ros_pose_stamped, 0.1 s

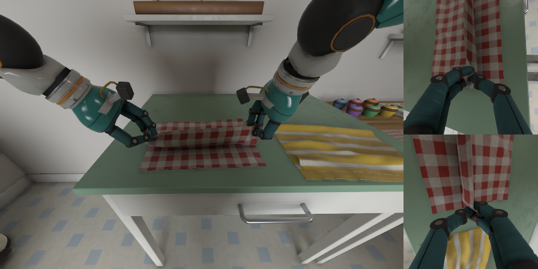R 492 -143 863, 40 5 -92, 91 5 40, 0, tips 0 -4 144, 12 3 148, -12 0 147. L 467 132 864, 34 -48 -81, -92 -1 -38, 0, tips 0 3 145, 12 -5 146, -12 -4 147. Base. Head 0 35. Camera 196 0 1060, 82 0 -58, 0 -100 0
right_pose: {position: {x: 0.4922, y: -0.1427, z: 0.8629}, orientation: {x: 0.672, y: 0.712, z: 0.160, w: 0.130}}
right_gripper: {position: 0.0000}
right_thumb: {thumb_x: 0.0000, thumb_y: -0.0036, thumb_z: 0.1445}
right_index: {index_x: 0.0115, index_y: 0.0033, index_z: 0.1480}
right_middle: {middle_x: -0.0115, middle_y: -0.0001, middle_z: 0.1465}
left_pose: {position: {x: 0.4675, y: 0.1317, z: 0.8636}, orientation: {x: 0.642, y: -0.701, z: 0.307, w: 0.040}}
left_gripper: {position: 0.0000}
left_thumb: {thumb_x: 0.0000, thumb_y: 0.0034, thumb_z: 0.1451}
left_index: {index_x: 0.0115, index_y: -0.0048, index_z: 0.1464}
left_middle: {middle_x: -0.0115, middle_y: -0.0040, middle_z: 0.1470}
base: {forward: 0.0000, left: 0.0000, turn_left: 0.000}
head: {pan: -0.002, tilt: 0.618}

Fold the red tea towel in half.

right_pose: {position: {x: 0.4801, y: -0.1437, z: 0.8529}, orientation: {x: 0.672, y: 0.712, z: 0.159, w: 0.129}}
right_thumb: {thumb_x: 0.0000, thumb_y: 0.0175, thumb_z: 0.1319}
right_index: {index_x: 0.0115, index_y: -0.0170, index_z: 0.1371}
right_middle: {middle_x: -0.0115, middle_y: -0.0163, middle_z: 0.1371}
left_pose: {position: {x: 0.4555, y: 0.1308, z: 0.8536}, orientation: {x: 0.647, y: -0.700, z: 0.301, w: 0.039}}
left_gripper: {position: 0.0002}
left_thumb: {thumb_x: 0.0000, thumb_y: -0.0185, thumb_z: 0.1318}
left_index: {index_x: 0.0115, index_y: 0.0120, index_z: 0.1374}
left_middle: {middle_x: -0.0115, middle_y: 0.0152, middle_z: 0.1366}
